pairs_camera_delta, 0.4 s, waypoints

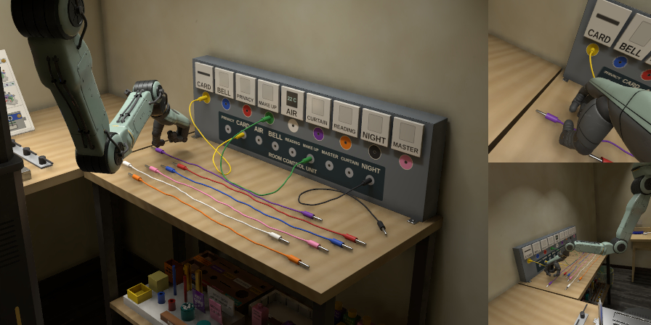R -245 -57 2121, -19 81 55, 70 -28 65, 9, tips 22 36 128, 24 77 130, 7 52 89, -13 48 80. Camera 1620, 0 -92 -39

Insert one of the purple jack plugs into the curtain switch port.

position x=-11 y=+24 z=+20 rotation rx=+0.5 ry=-0.5 rz=-0.2 grip=-2 thumb thumb_x=-1 thumb_y=+0 thumb_z=+1 index index_x=+0 index_y=-2 index_z=+1 middle middle_x=+0 middle_y=+1 middle_z=+1 ring ring_x=+0 ring_y=+0 ring_z=+0
